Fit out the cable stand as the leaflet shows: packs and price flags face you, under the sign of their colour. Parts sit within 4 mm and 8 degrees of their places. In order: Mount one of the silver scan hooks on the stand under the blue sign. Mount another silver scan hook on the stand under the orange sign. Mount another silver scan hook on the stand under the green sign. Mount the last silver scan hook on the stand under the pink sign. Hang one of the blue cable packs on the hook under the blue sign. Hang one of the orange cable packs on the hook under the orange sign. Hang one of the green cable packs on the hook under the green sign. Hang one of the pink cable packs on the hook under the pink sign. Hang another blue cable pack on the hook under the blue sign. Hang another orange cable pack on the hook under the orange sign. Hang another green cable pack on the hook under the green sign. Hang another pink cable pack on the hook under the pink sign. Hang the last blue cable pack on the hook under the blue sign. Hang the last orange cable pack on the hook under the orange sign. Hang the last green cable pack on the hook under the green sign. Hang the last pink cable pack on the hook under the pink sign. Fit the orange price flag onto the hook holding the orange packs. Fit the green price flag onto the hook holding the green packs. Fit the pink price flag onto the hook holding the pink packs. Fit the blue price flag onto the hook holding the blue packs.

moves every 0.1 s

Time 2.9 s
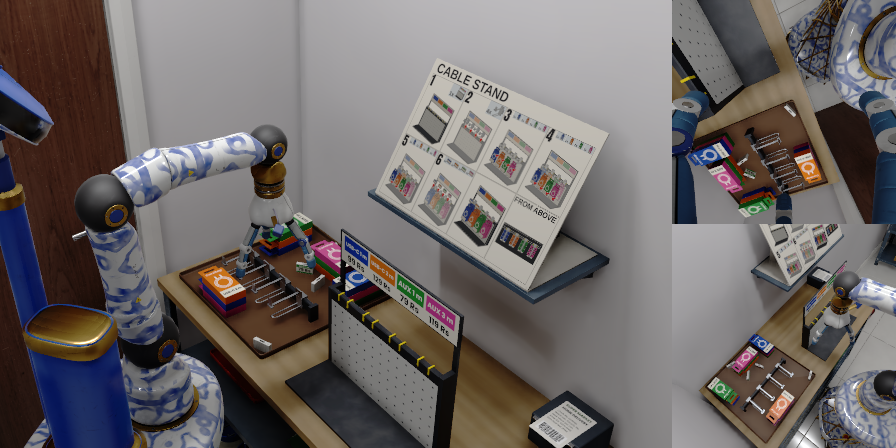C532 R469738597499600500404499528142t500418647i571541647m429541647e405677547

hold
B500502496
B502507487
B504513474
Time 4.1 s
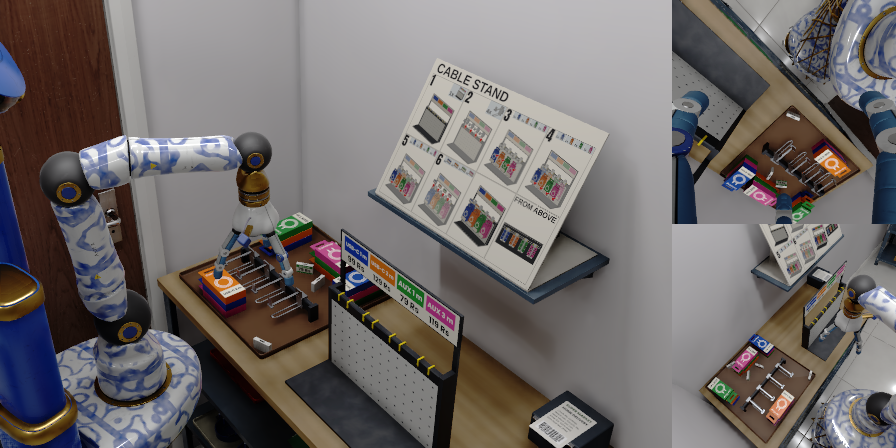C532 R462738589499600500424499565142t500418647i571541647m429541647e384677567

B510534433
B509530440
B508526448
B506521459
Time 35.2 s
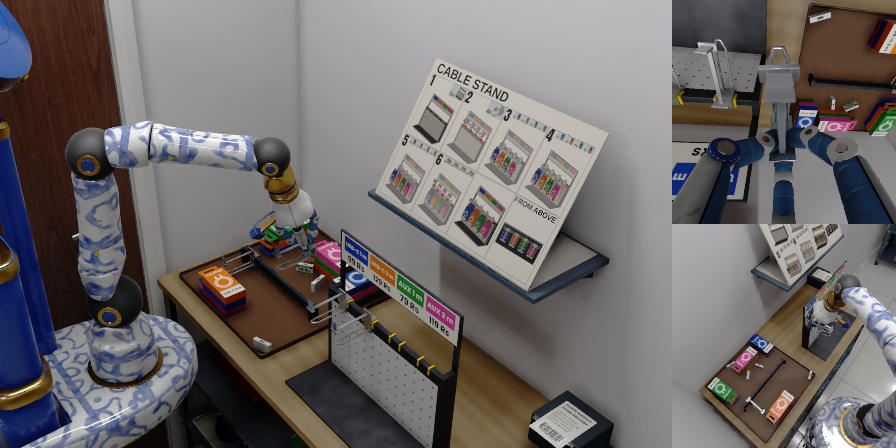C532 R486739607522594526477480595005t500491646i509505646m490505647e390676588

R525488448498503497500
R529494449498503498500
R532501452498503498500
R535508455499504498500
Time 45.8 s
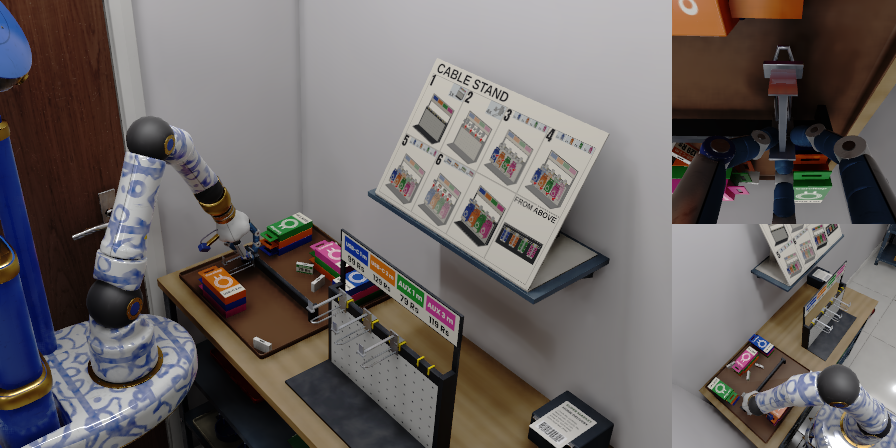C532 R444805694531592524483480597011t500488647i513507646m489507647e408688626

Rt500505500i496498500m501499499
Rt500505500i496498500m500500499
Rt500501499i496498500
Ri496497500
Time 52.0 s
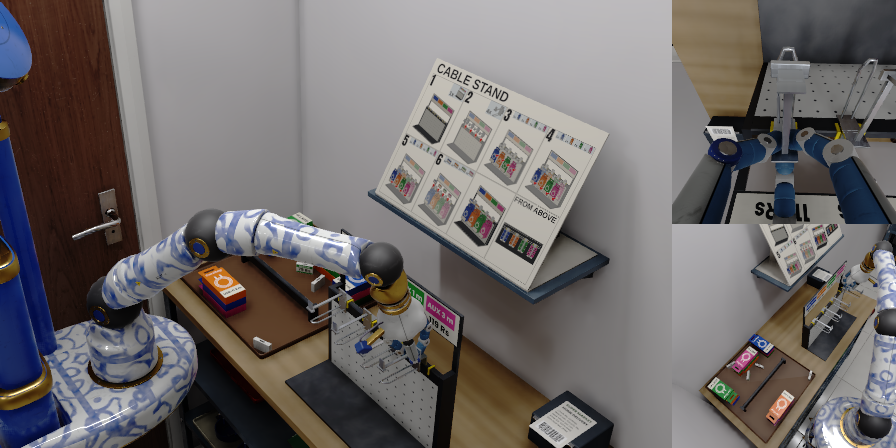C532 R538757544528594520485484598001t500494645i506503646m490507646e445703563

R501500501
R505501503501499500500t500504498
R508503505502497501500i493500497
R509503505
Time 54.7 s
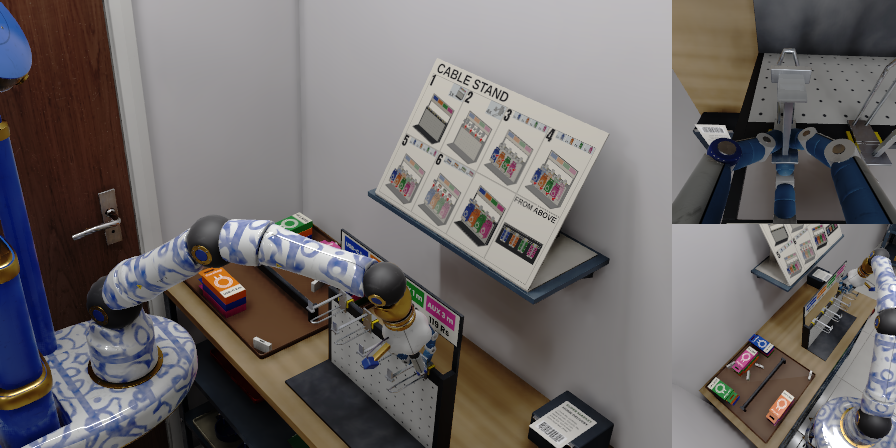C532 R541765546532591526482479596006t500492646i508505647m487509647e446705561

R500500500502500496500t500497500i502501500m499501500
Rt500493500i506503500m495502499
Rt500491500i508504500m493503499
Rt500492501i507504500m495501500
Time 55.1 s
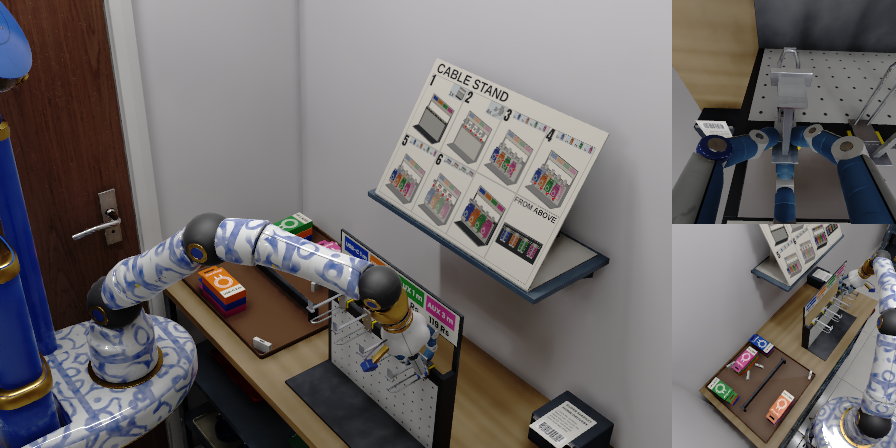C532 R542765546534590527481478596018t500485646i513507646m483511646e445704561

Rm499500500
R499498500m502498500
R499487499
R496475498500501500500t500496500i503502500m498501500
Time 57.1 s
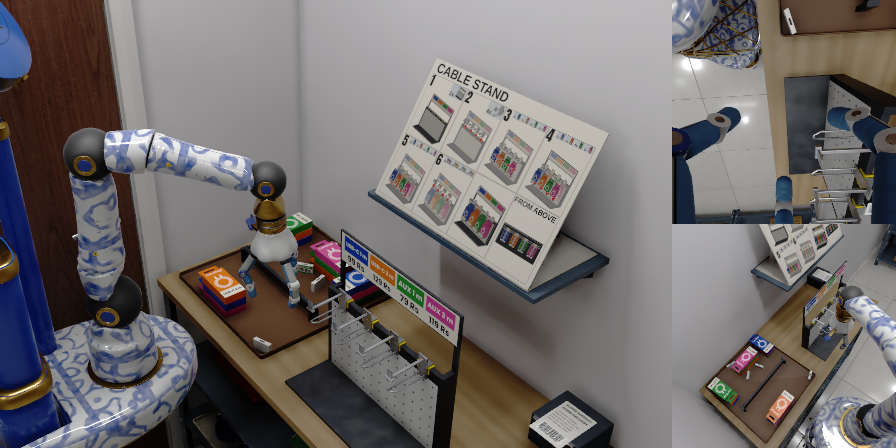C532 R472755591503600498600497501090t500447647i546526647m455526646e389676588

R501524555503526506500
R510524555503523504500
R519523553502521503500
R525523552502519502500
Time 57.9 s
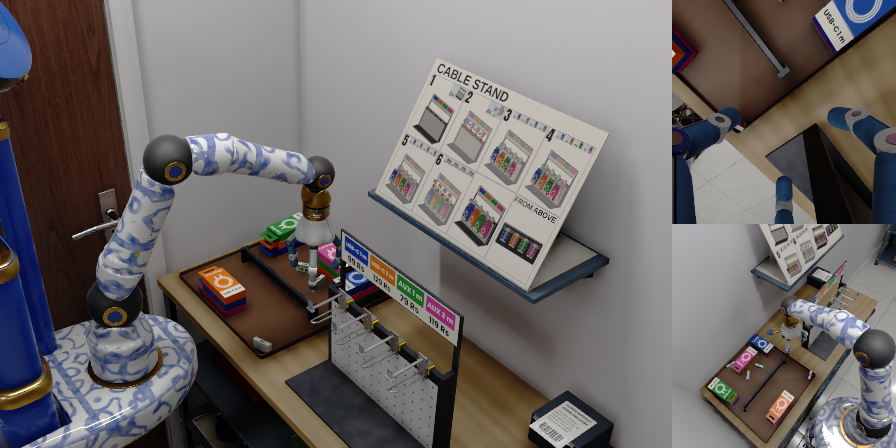C532 R490775635495600502583505445090t500447647i546526647m455526646e422684598

R538525545502514498500
R538525544501514497500
R538526543500514497500
R538528541499513497500
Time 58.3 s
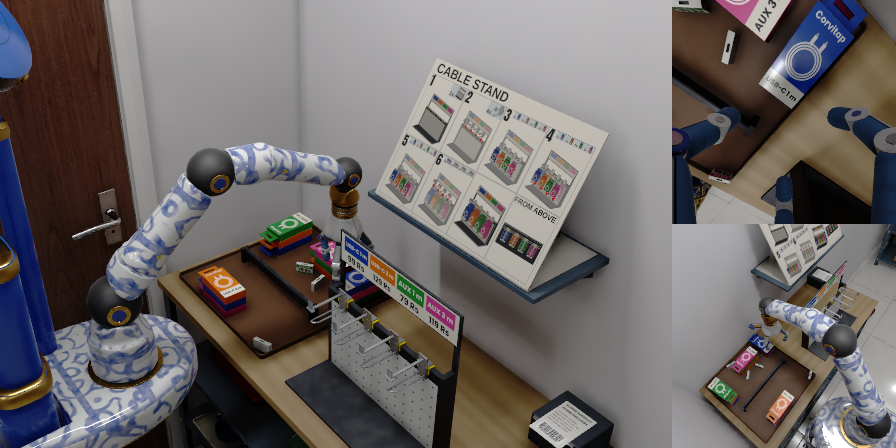C532 R507785654498600502570503428090t500447647i546526647m455526646e440697610

R534528536499512497500
R527524529499510498500
R515514517499505498500
R505506506
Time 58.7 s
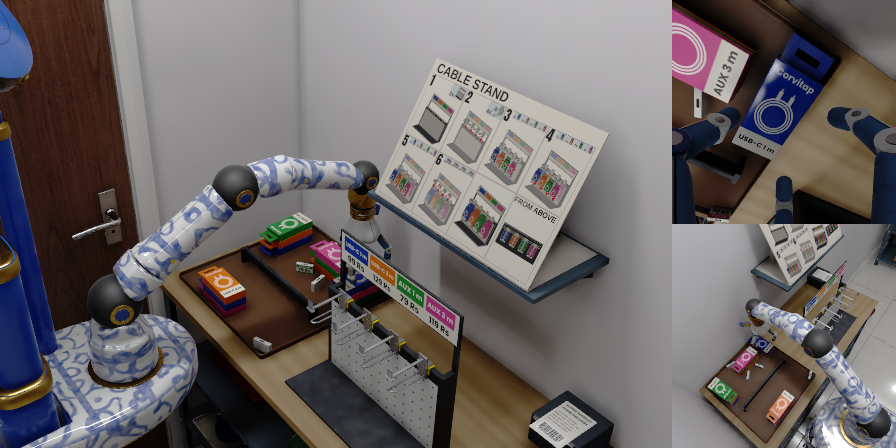C532 R516794664499600499561500421090t500447647i546526647m455526646e449712621

hold
hold
hold
hold
R501499500
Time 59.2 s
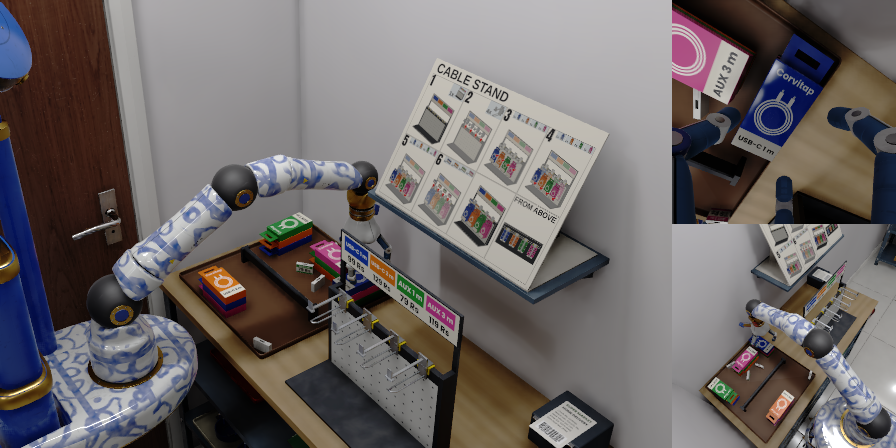C532 R516794664500600500561500421090t500447647i546526647m455526646e449712621

hold
R501500501
hold
hold
hold
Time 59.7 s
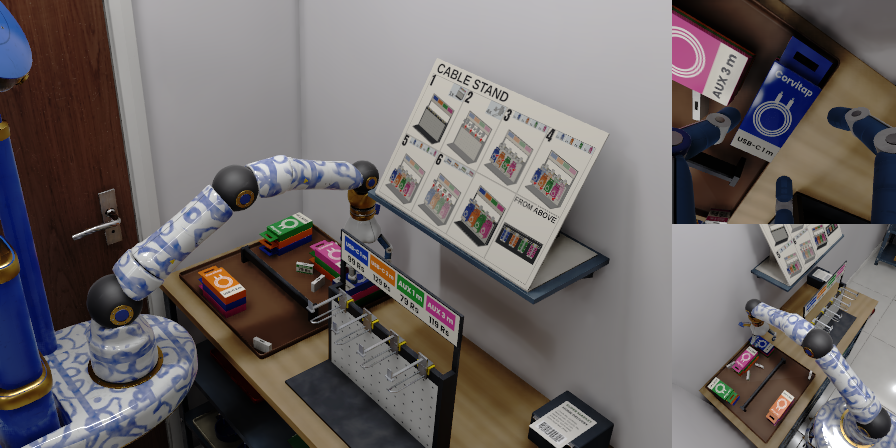C532 R517794664500600500561500421090t500447647i546526647m455526646e449713621

R500513499
R500525499
R500527500e506507498
R499521500
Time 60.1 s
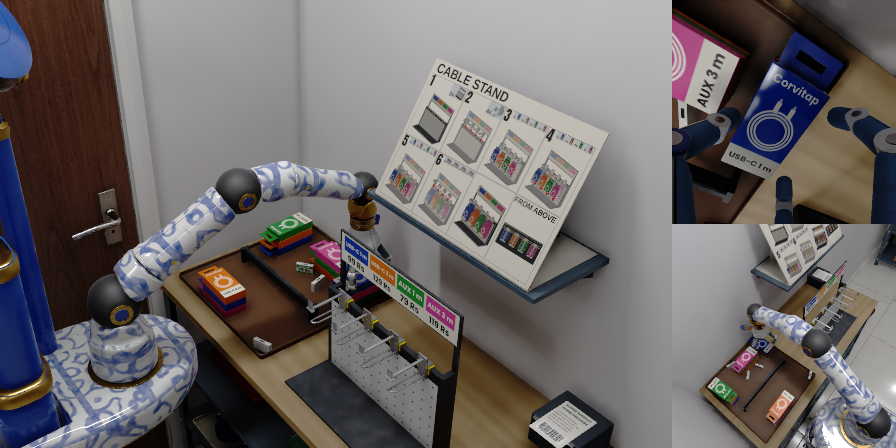C532 R516802664500600500561500421090t500447647i546526647m455526646e451715621

R500512499
hold
hold
Rt500503500i498499500m503498500
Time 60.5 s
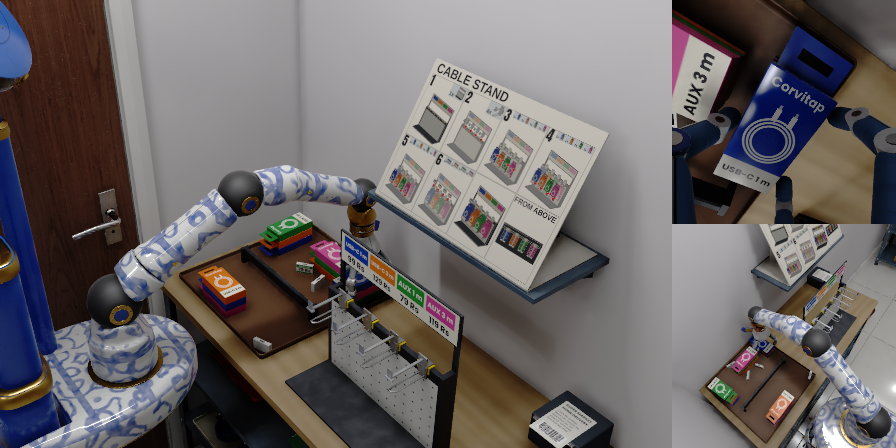C532 R516805664500600500561500421090t500447647i546526647m455526646e452716621

Rt500505500i496497500m504497500
Rm504497500
Rt500505500i496498500m504497500
Rt500505500i496498500m504498500
Rt500502500i497499500m503499500
Rt500506499i492495499m508495499
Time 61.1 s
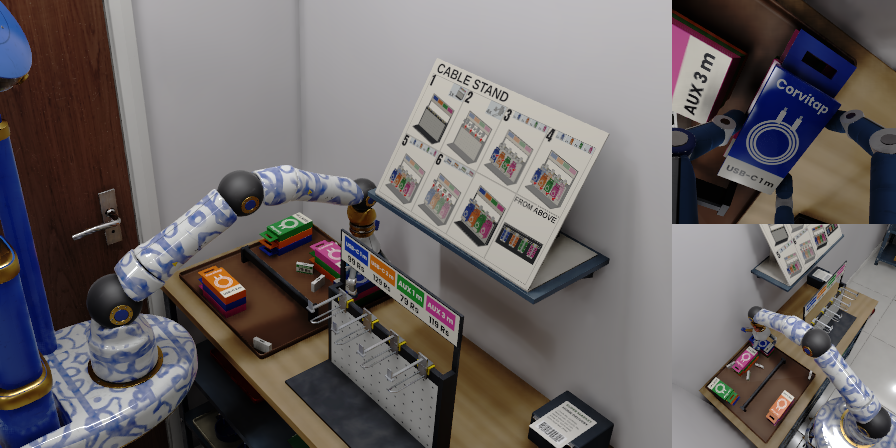C532 R516805664500600500561500421079t500452647i541524647m460524647e452716621

Rt500510498i488492498m512492498
R500498500t500512498i487491498m513491498
R500487500t500516497i489490497m511490497
R499475500t500517497i493490498m507490498
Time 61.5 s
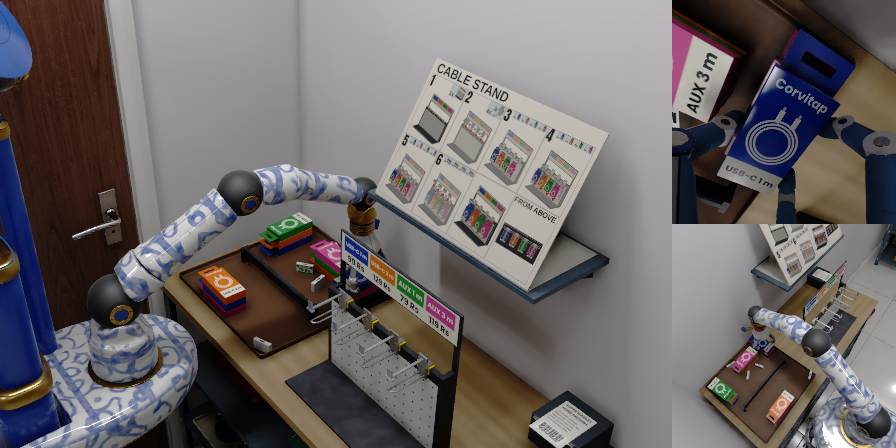C532 R516803664500600500561500421066t500453647i531522646m469522646e452715621

R499471500t500515498i497490499m503490499
R500474500i499490499m502489499
R500485500
Ri499489498m501489498
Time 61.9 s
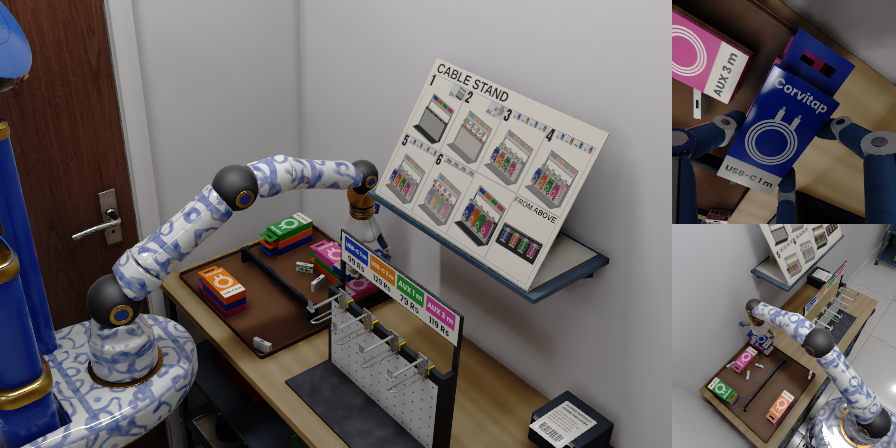C532 R516793664500600500561500421064t500453647i530521646m470521646e450712620

R500499500
Ri501489499m500489499
R497499498501500500500
R486496491505497499500t500516497m499489499
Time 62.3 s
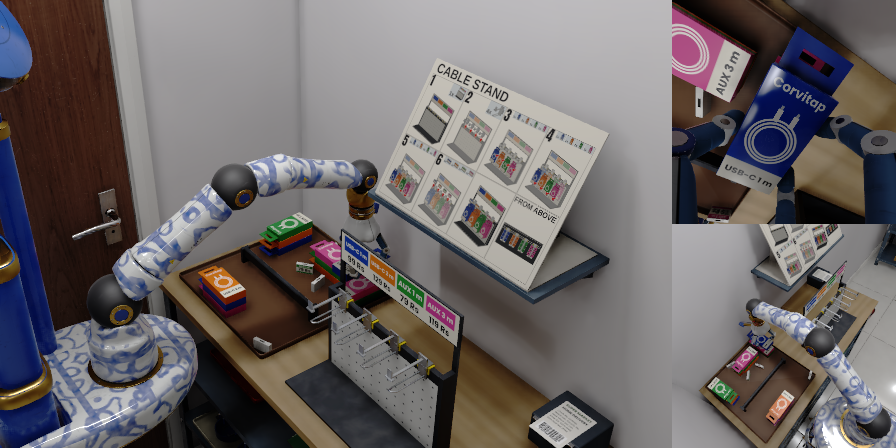C532 R515793663500600501562501421065t500452647i531520646m470520646e449711620

R472493481510494498500
R459493472513493499500
R452495468514491499500
R450498465514491499500
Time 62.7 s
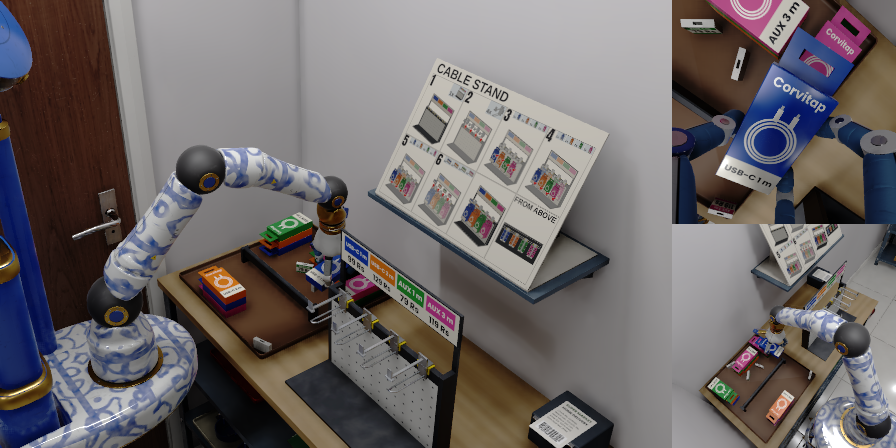C532 R497790652503598521571513430064t500452647i531519646m469519646e436692603

R451500462514491499500
R456502460514492499500
R460503458514492498500
R466503457513493497500
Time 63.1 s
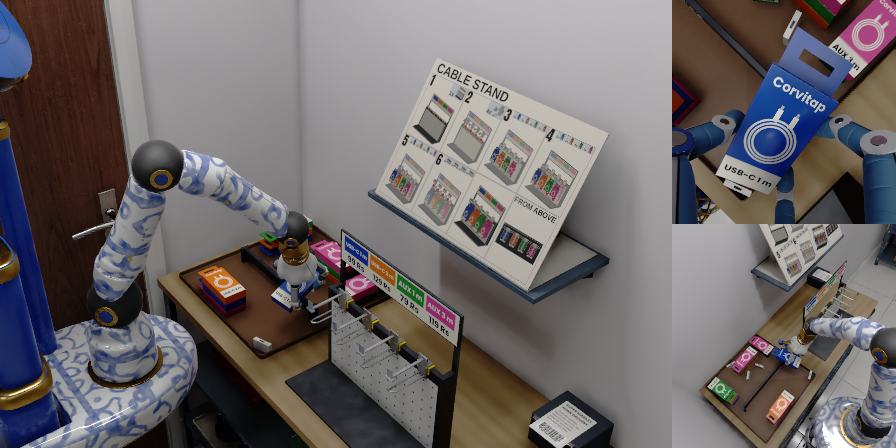C532 R478791634504591541579523443064t500452647i531519646m469519646e419682588

R473503457513495497500
R480504457514496495500
R484503456515497493500
R487503455516499491500
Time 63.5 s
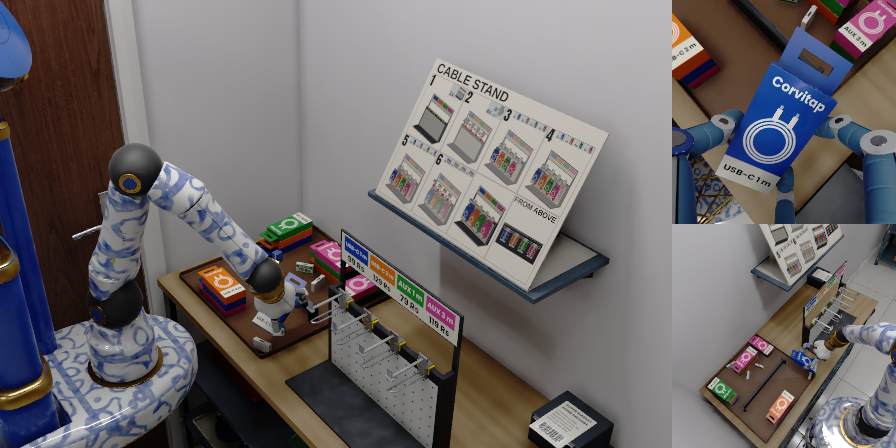C532 R470791616510579560584526452065t500451647i531519646m469519646e411679580

R490503453517501488500e501506468
R493503452517503485500e504510458
R494503452518505482500e506515451
R497503455518508480500e506521445
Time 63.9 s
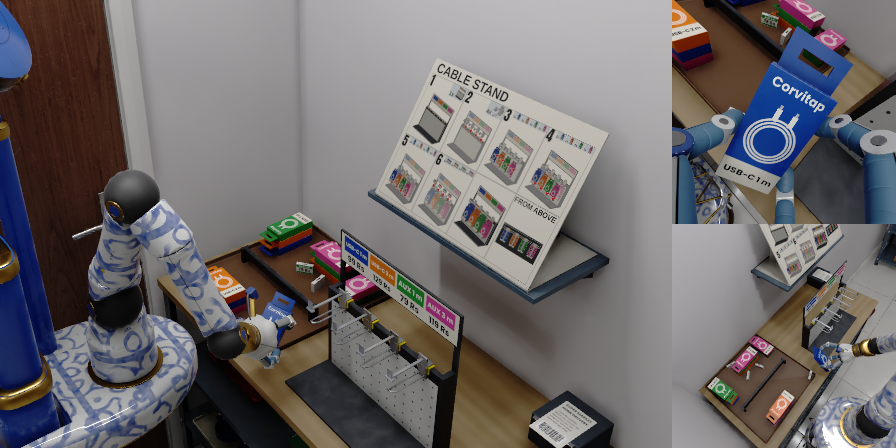C532 R468792596532555577586518452065t500451647i531519646m469519646e412683563

R500503459517510478500
R504503466515513478500
R510502472515516479500
R518502479514518480500
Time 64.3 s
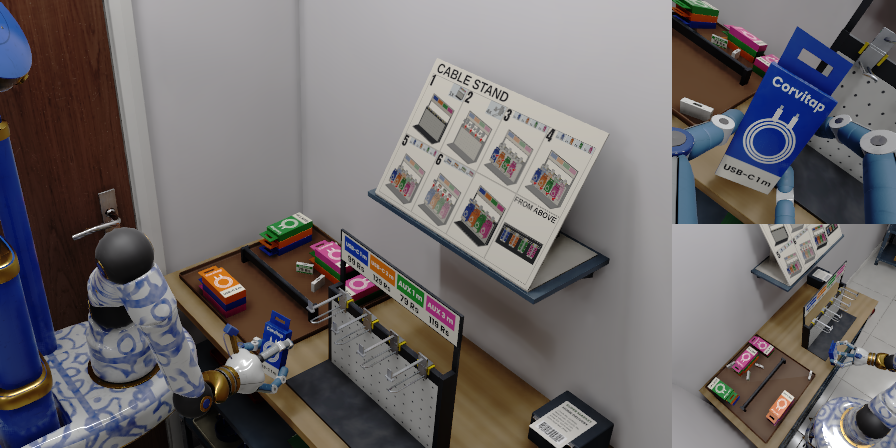C532 R472792582562521576577504436065t500451647i531519646m469519646e412697538

R525502486512519481500
R530501494510518485500
R529501500508515490500
R518500503504508495500
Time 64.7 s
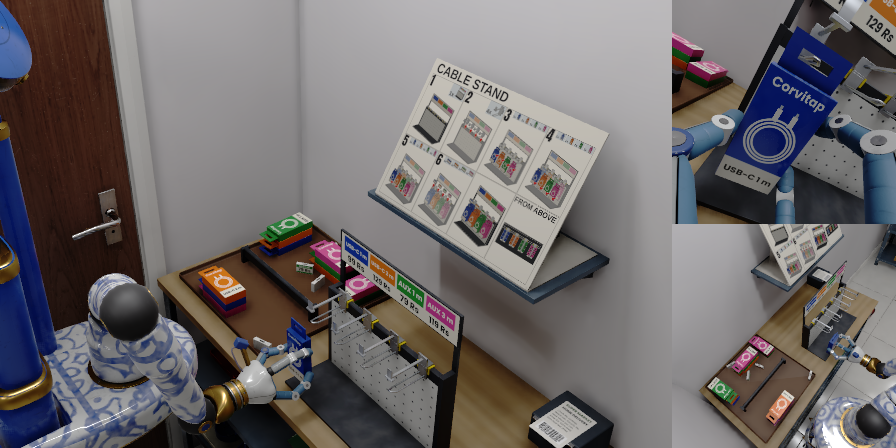C532 R484792579580498560560501420065t500451647i531519646m469519646e415715522

R506500502501503498500
hold
hold
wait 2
R500499501
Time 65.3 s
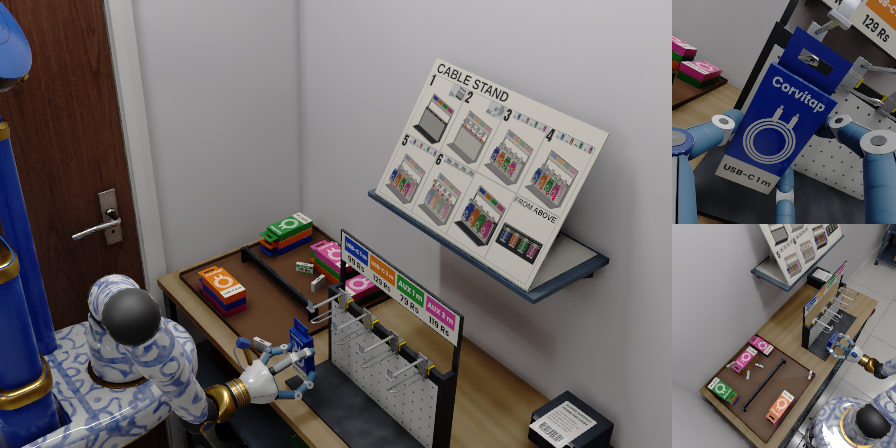C532 R485792579581497559559500419065t500451647i531519646m469519646e416717521

hold
hold
R500500501
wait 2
R505497502
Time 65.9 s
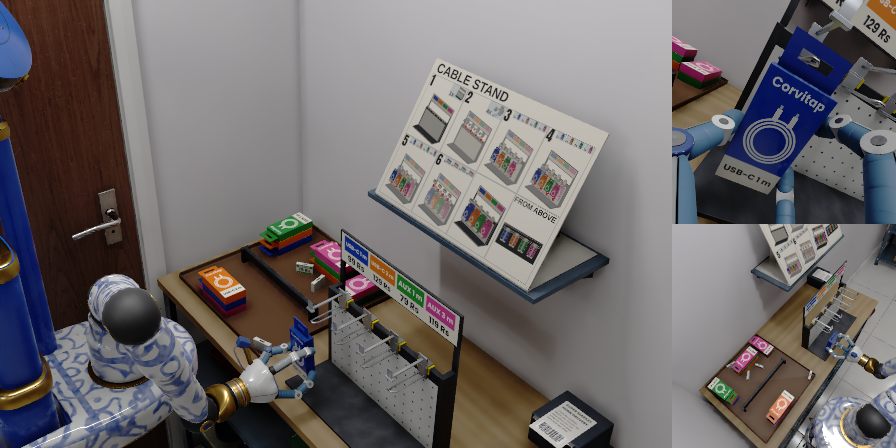C532 R485791579581497559559500419065t500451647i531519646m469519646e416717521

R510495505500500501500e502496503
R510497506
R508498505
R507500505
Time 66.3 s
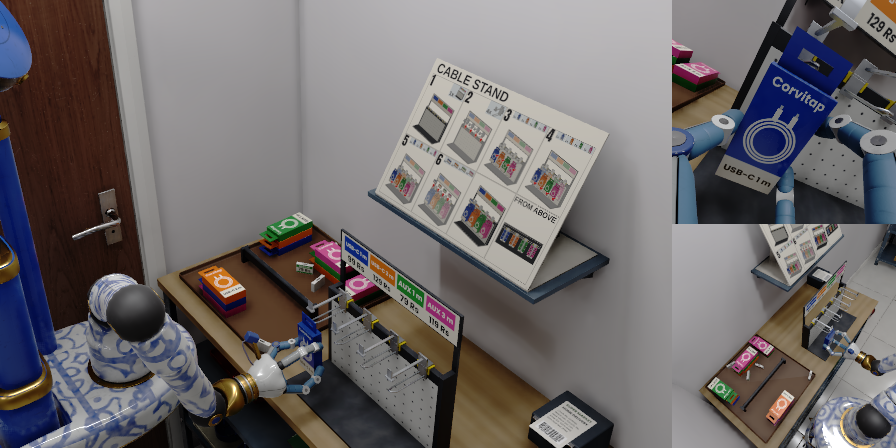C532 R489790582580498559559501419065t500451647i531519646m469519646e418716523

R508500506
R512501509
R516501512
R517500514
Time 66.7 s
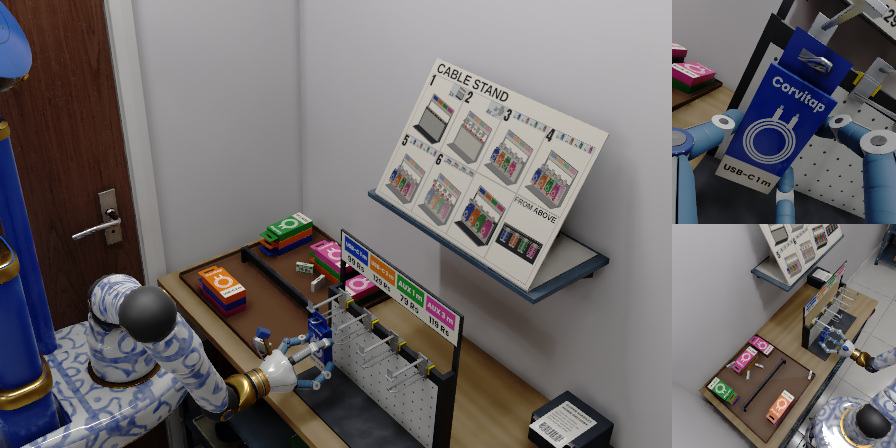C532 R495791586580498559559501420065t500451647i531519646m469519646e422717524

R517499513
R517499513
R516499513
R512500509
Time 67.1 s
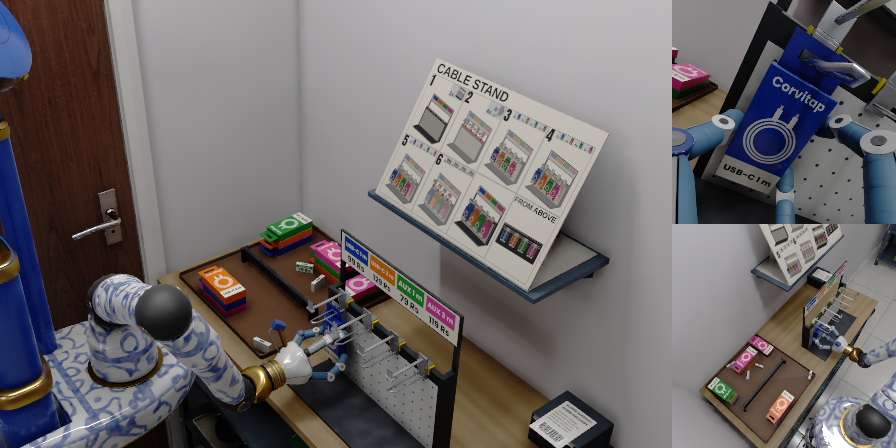C532 R502791592580498560560501420065t500451647i531519646m469519646e428718526

R506501504
R502501501
hold
hold
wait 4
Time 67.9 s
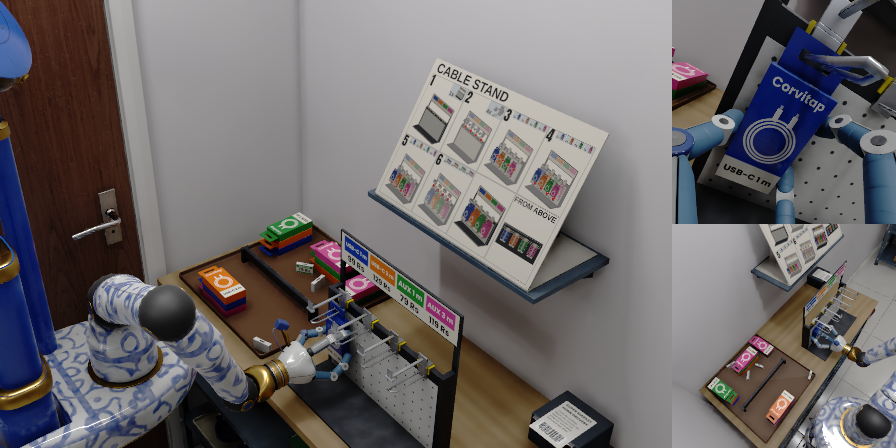C532 R503791592580498559559501420065t500451647i531519646m469519646e430719527

R499500499
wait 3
Rt500509499i500496500m500496500
Rt500501500i499500500m501500500
R500500500500499500500t500499500i501500500m499500500
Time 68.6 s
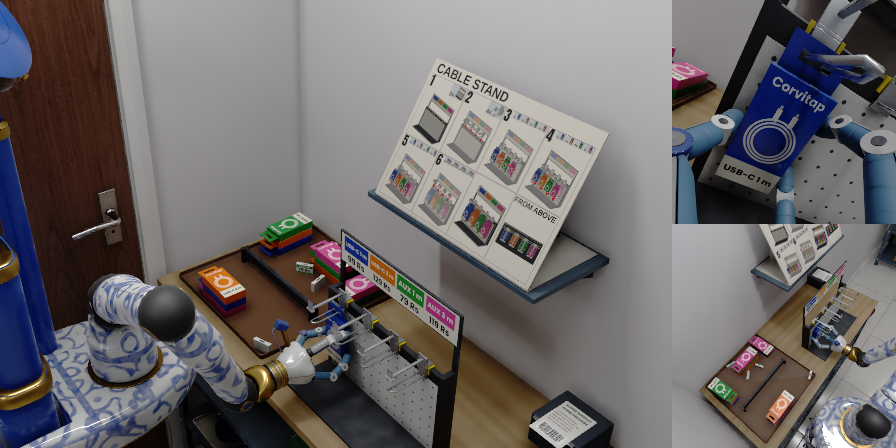C532 R503791592580498559559501419066t500451647i531520646m470520646e429719527

Rt500498500i502500500m498500500
Rt500498500i503500500m497500500
Rt500498500i504501500m496501500
Rt500495500i512505500m489505500
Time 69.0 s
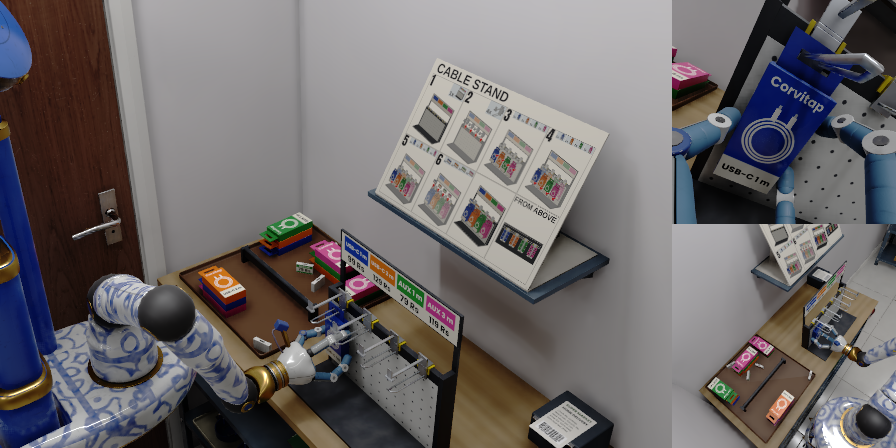C532 R503791592580498560560501420071t500447647i533521646m467520646e430719527

Rt500495500i512505501m489505501
Rt500498500i509504501
Rt500502500
R492500494t500504500e492501495
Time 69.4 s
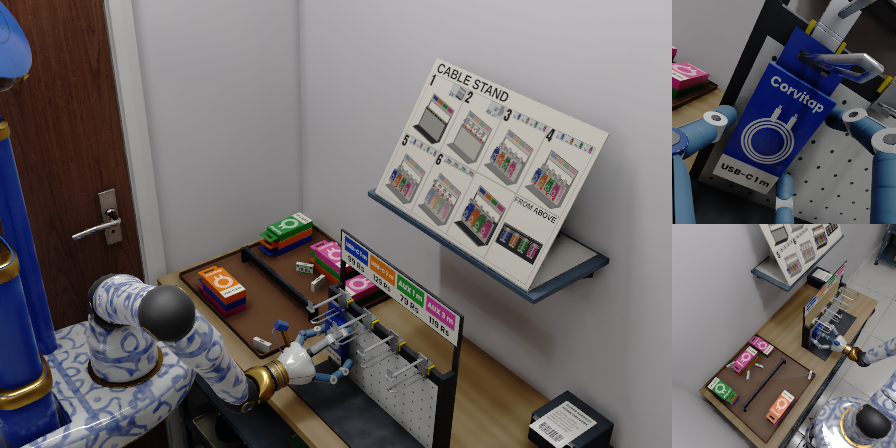C532 R503791592580498560560501420088t500444647i544525647m457525647e430719527

R481500486t500501500i503502500m496502500
R469501479499499501500t500498500i505503500m495503500
R462503477497497502500
R461508486492491505500
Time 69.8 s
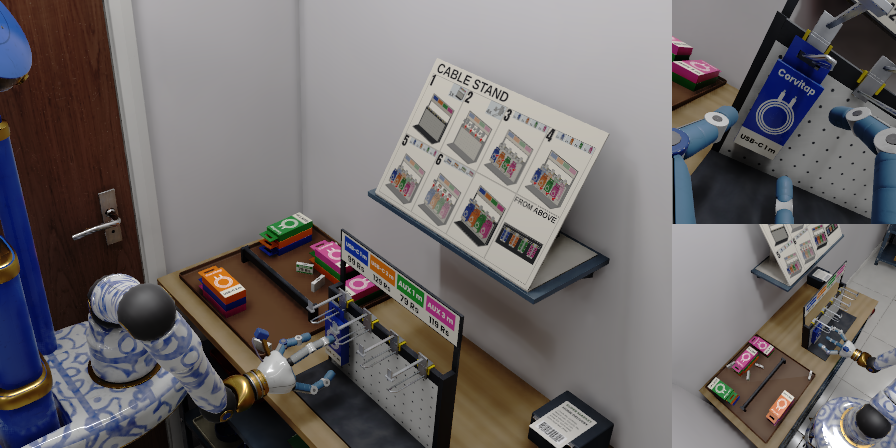C532 R491792584579500561561500421094t500444647i547528647m453528647e420715524

R465513501486484508500
R471514513482479511500
R475510519481478511500
R478505523480477511500
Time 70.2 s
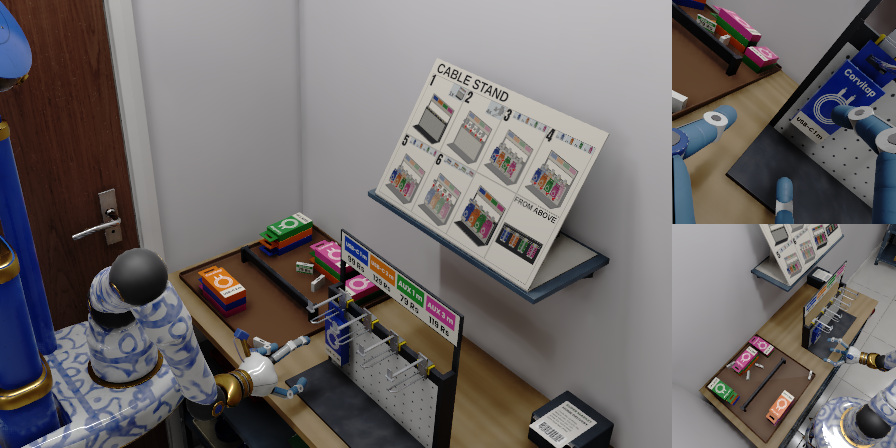C532 R476798588559526577580493441096t500444647i549528647m452528647e418702534

R481501527480477510500
R483497532480477509500
R485495536480477508500
R485494540479477507500
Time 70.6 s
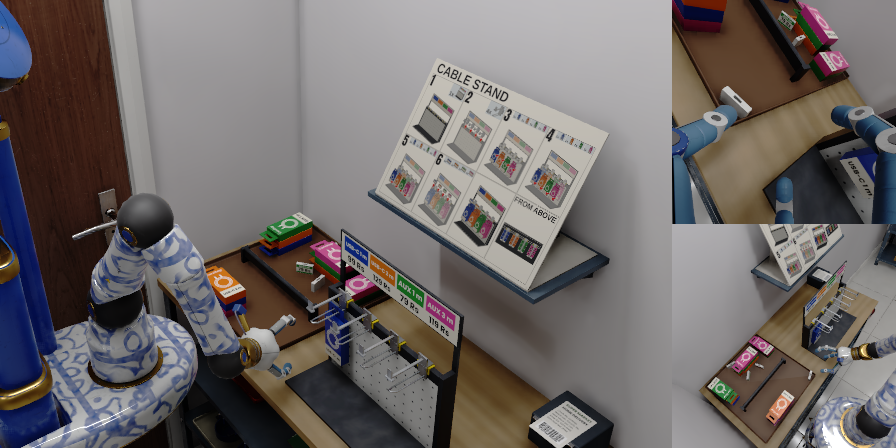C532 R467798602526556579596492474096t500444647i549528647m452528647e419688556

R485492543479477507500
R484491546479477505500
R483491549478478503500
R479491552478479501500
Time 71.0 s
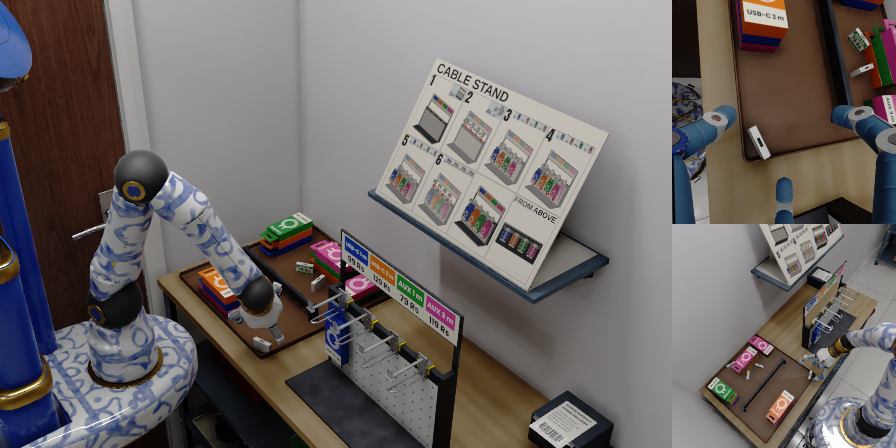C532 R459796621496580560599497510096t500444647i549528647m452528647e413680579

R476490554479479499500
R474490554480479496500
R472491553480480494500
R469493551481482492500
